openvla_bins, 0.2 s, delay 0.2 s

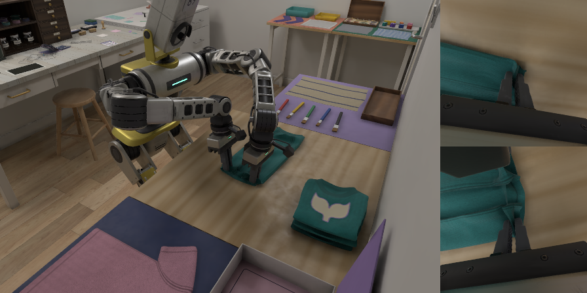R 24 62 1053, 13 88 45, -58 44 -69, 8. L 107 97 1004, -8 81 58, -59 43 -69, 7. Base. Camera 660, 1 -83 -56

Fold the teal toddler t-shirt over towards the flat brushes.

123 131 121 121 125 133 15 124 131 121 121 125 132 14 128 128 128
